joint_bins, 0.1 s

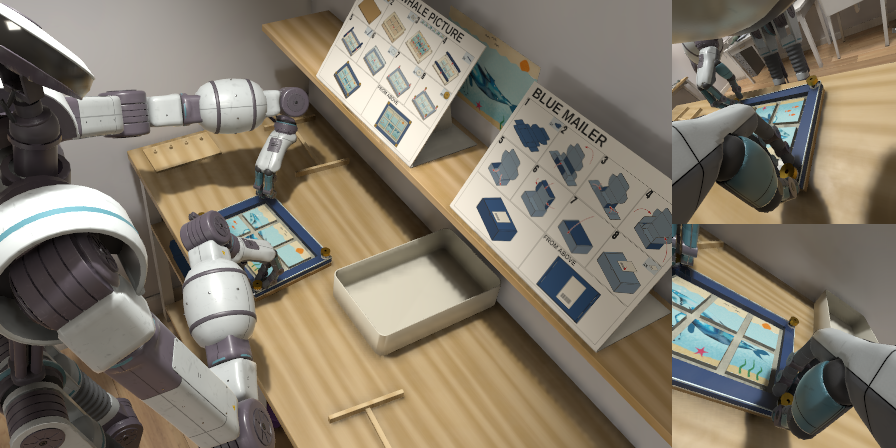R joints 34 17 -67 119 -8 -101 72, 454 97 52, 1 0 -100, 99 -10 1, 14, tips 21 40 153, 33 70 153, 8 79 154. L joints 56 42 -46 64 87 -107 -124, 640 394 54, 0 -1 -100, 74 67 -1, 12, tips 26 -42 153, 35 -82 155, 8 -67 152. Torso joints 549. Base. Camera -25 -972 1342, 40 61 -68, 86 -51 5

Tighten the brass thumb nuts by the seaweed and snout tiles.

128 128 128 128 128 128 128 34 128 127 128 128 129 128 128 129 128 128 128 128 128 128 128 128 28 128 129 128 129 127 127 128 127 128 128 128 128 128
